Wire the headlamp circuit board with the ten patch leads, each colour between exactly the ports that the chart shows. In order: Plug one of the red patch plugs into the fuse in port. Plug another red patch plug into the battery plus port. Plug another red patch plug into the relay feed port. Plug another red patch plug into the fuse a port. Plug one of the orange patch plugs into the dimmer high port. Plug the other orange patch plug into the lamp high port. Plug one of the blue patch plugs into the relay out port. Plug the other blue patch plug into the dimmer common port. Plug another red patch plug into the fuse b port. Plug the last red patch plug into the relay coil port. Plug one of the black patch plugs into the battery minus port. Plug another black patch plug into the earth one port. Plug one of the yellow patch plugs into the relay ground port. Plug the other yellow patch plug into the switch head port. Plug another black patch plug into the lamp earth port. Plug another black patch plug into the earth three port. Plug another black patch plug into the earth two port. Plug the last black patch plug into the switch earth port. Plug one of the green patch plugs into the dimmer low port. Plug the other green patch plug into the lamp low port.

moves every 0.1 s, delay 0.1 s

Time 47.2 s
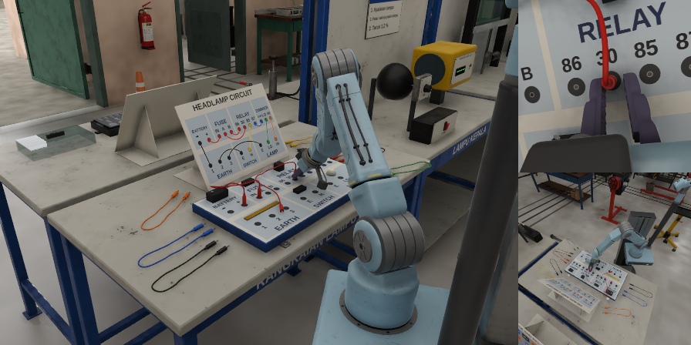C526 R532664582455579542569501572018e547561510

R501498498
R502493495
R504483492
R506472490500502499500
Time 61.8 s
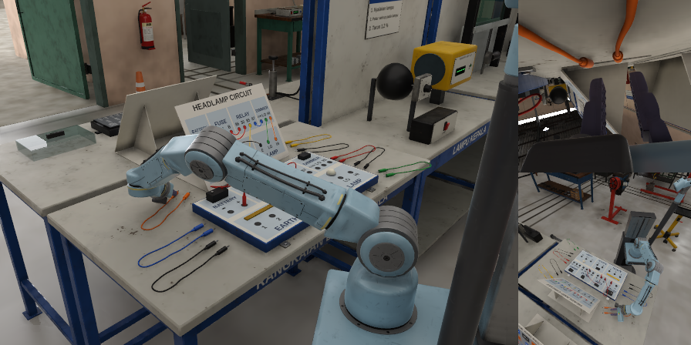C526 R435665557522558578403500526023e478597471

hold
R501503509
R502505518
R503507521
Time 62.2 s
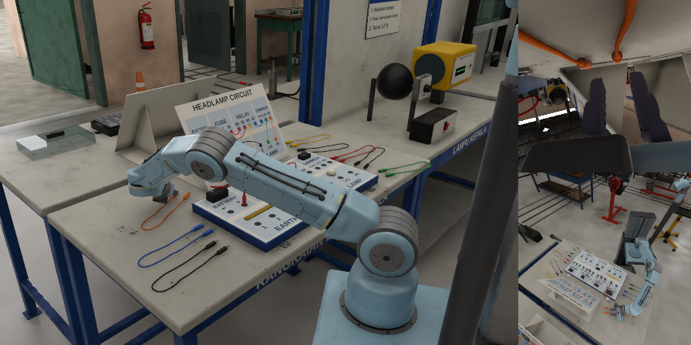C526 R436666560521559578403500526023e478598472

R502508518500500501500
R501509514
R501510509
R501507504
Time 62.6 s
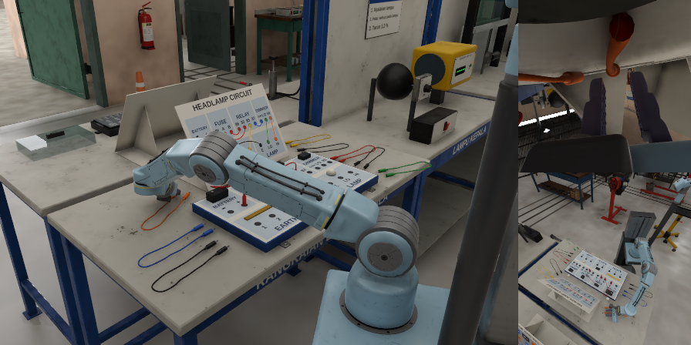C526 R437670567521559578404500526023e478603478

R500505502
R499503500
hold
R500500500
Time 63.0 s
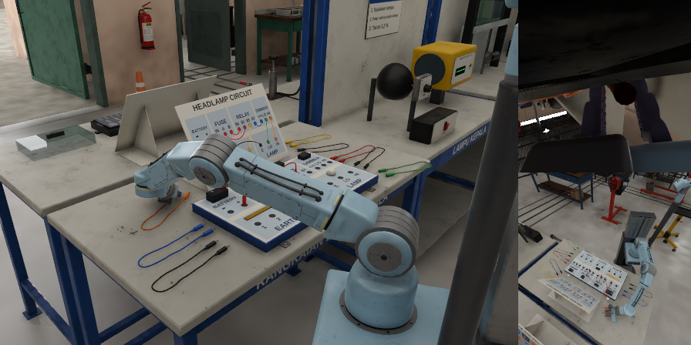C526 R437672568521559578404500526023e478605479

R500500500500500500477
hold
hold
hold
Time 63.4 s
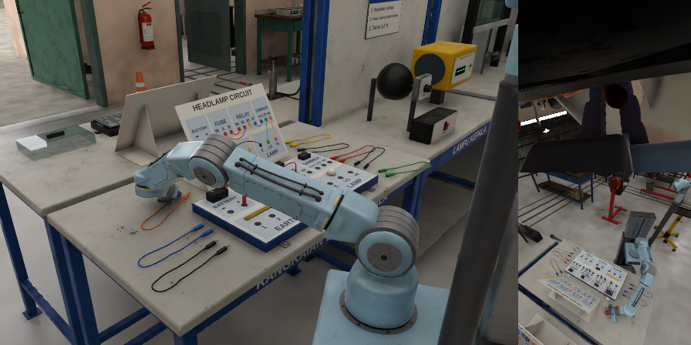C526 R437672568521559578404500526012e478605479

hold
hold
hold
hold
R502490499
